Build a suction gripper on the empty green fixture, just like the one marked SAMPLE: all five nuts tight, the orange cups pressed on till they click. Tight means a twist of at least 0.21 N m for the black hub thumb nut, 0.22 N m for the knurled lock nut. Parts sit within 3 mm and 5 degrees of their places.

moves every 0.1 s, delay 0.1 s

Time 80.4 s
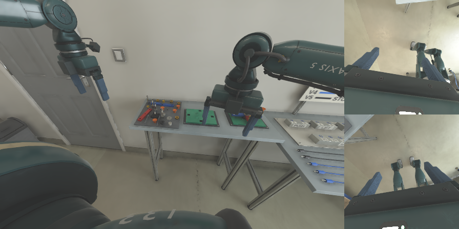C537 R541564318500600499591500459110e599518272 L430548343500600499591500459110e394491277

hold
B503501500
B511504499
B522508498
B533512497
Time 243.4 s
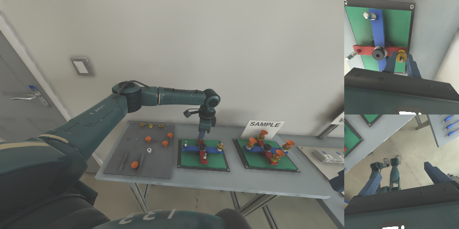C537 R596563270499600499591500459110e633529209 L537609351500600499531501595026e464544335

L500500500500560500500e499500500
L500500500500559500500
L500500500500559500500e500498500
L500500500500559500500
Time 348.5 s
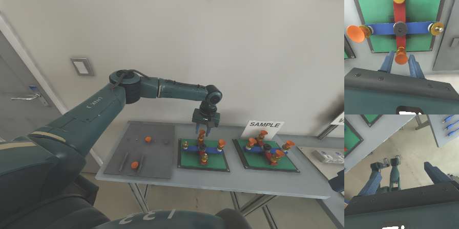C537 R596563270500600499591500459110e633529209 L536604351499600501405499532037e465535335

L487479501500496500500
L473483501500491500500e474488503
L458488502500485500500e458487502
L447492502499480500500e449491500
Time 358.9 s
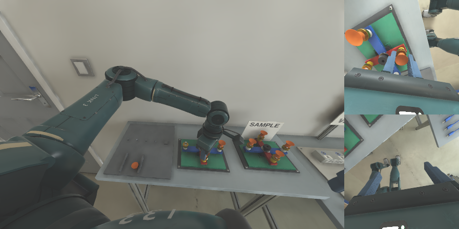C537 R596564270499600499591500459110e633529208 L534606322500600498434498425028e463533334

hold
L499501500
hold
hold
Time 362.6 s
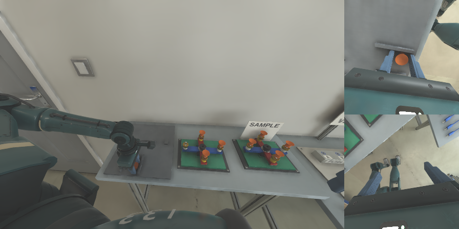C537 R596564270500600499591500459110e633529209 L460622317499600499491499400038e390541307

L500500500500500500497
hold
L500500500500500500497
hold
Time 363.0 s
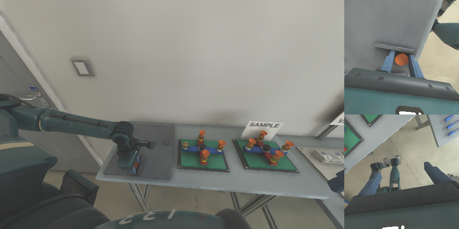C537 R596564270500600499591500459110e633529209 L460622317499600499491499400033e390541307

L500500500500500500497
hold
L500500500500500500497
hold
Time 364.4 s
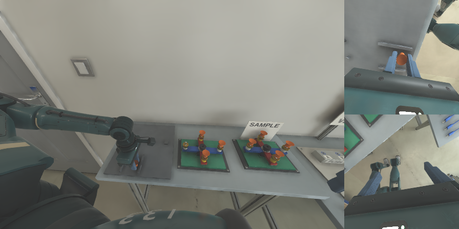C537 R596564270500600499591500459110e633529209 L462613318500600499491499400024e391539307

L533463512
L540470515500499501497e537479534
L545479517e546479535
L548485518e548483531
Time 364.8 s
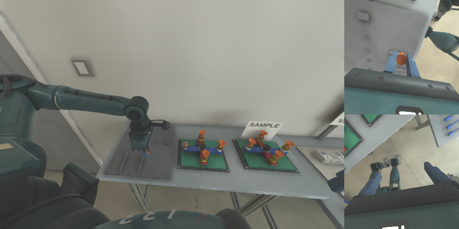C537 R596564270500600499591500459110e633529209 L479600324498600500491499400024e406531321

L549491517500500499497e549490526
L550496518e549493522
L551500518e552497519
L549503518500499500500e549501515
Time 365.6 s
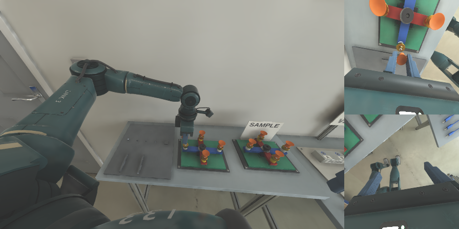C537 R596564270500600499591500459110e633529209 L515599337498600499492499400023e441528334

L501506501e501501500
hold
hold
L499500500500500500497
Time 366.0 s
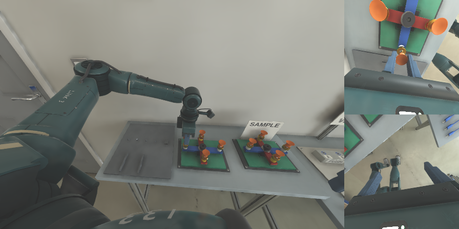C537 R596563270500600499591500459110e633529209 L516601338499600499492499400027e443529335

hold
hold
L500504500499500499507
L500508500498500499500
L500508501
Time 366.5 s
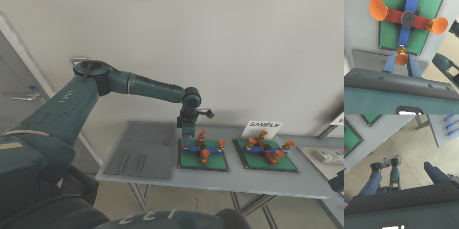C537 R596563270500600499591500459110e633529209 L515602338500600498492498400028e443530335

L500506501
L500504500
hold
hold
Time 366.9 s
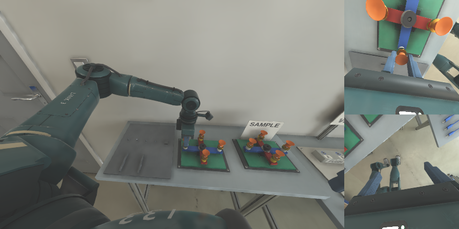C537 R596563270500600499591500459110e633529209 L515604338500600497492497400029e443531335

L500501500500500500490
L500502500501500500500
hold
L500501500
L500503500
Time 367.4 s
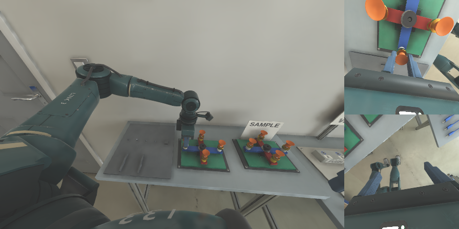C537 R596563270500600499591500459110e633529209 L516605338500600498492498400028e443531335

L500506500
L500508500
L500509500
hold
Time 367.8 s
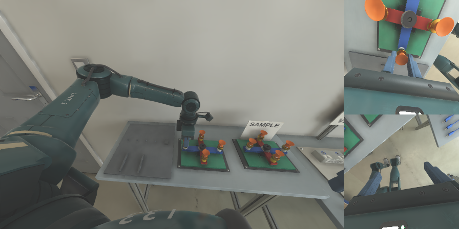C537 R596563271500600499591500459110e633529209 L516605338500600499492499400028e443532335

L499510501
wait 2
L499506500
L499502500
L499500500
L500498501500500500500
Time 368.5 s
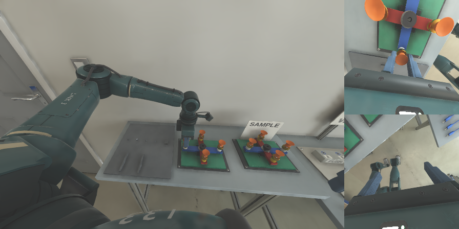C537 R596563270499600499591500459110e633529209 L516605338500600499492499400028e443531335

hold
hold
L500498501500500500510
hold
hold
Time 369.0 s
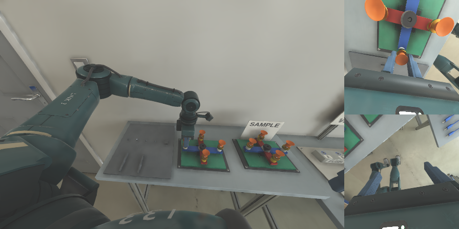C537 R596563270500600499591500459110e633529209 L516605338500600499492499400033e443532335

hold
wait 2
L499489499
L499477499500500500531
L500465497
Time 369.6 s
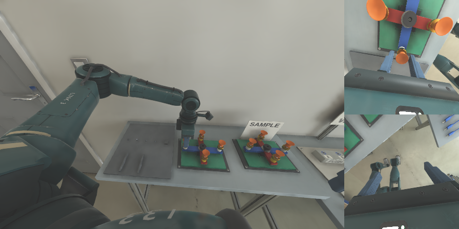C537 R596563270500600499591500459110e633529209 L515601338500600499492499400038e442529334

L500458492e497478496
L499458483e497476495
L498462475e497479495
L497474471e498486496
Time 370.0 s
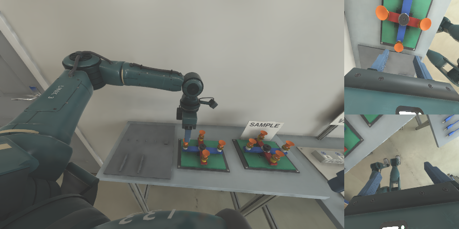C537 R596564270500600499591500459110e633529209 L515584332500600499492499400069e440520333

L498484471e500490497
L498491477e501493498
L499496485e501496499
L500500493e502497499
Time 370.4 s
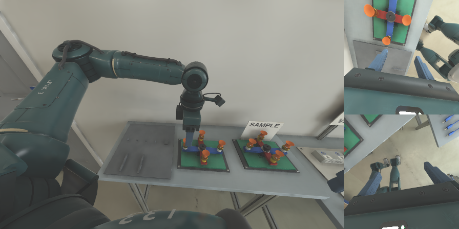C537 R596564270500600499591500459110e633529209 L514578322500600499492499400069e440517332

L500501498e501500500
hold
hold
hold
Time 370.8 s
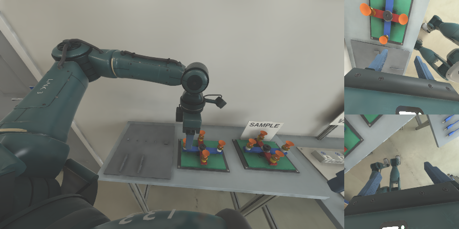C537 R596564270500600499591500459110e633529209 L514578320500600499492499400069e440517332

hold
hold
hold
hold
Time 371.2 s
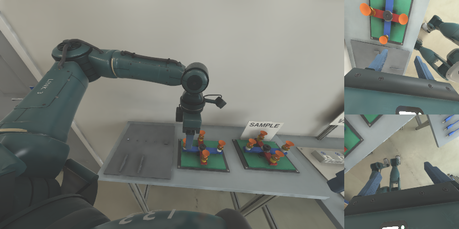C537 R596564270500600499591500459110e633529209 L514578320500600499492499400069e440517332

hold
hold
hold
hold
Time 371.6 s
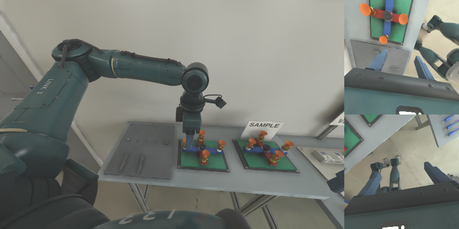C537 R596564270500600499591500459110e633529209 L514578320500600499492499400069e440517332

done
